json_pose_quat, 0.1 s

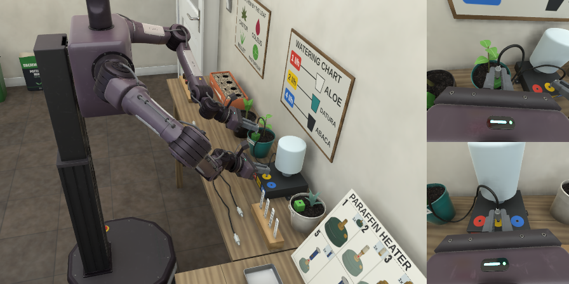R 585 -232 83, 91 5 -41, 7 -100 4, 13. L 607 -33 147, 89 -19 -41, -21 -98 0, 13. Base. Camera 81 -1251 1000, 23 78 -58, 97 -26 3
{"right": {"position": [0.585, -0.232, 0.083], "rotation": [0.004, -0.838, -0.039, -0.544], "gripper": 0.013}, "left": {"position": [0.607, -0.033, 0.147], "rotation": [0.055, 0.835, -0.090, 0.539], "gripper": 0.013}, "base": [0.000, 0.000, 0.000]}

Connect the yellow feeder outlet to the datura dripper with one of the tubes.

{"right": {"position": [0.584, -0.231, 0.079], "gripper": 0.000}, "left": {"position": [0.607, -0.033, 0.141], "gripper": 0.000}}
